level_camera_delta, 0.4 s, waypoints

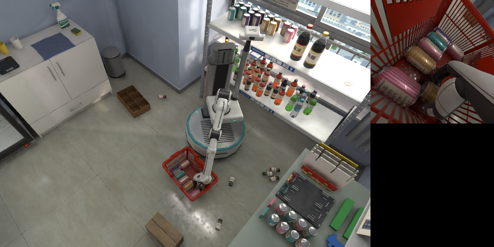R 161 2290 900, 25 96 -15, -61 28 74, 59, tips 21 25 177, 34 106 178, 9 106 178, -14 58 84, -30 58 75. Base. Camera 2333, 0 81 59, 100 -1 0

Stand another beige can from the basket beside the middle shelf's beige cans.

R495463506501500500486t502531493i499483497m499484496r499503496l500501498 B500500500
